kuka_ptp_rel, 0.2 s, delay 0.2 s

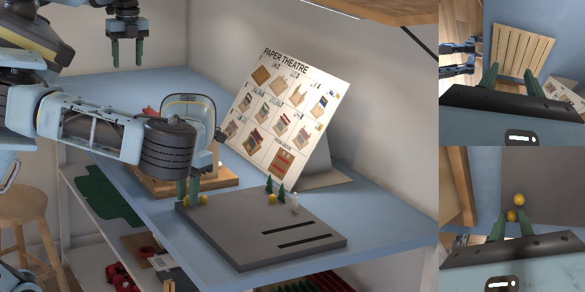R joints 110 50 -91 118 81 -85 44, 445 -214 818, 0 0 -100, 41 -91 0, 28. L joints 148 60 -104 114 107 -95 -34, 449 302 1002, -1 0 -100, 100 6 -1, 55. Torso joints 366. Base. Camera -74 -1633 1535, 36 86 -36, 93 -37 3

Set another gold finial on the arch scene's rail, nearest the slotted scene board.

R: PTP_REL {A1 -0.04, A2 -0.03, A3 -0.04, A4 -0.06, A5 -0.01, A6 -0.01, A7 -0.01}
R: GRIP(0.0)
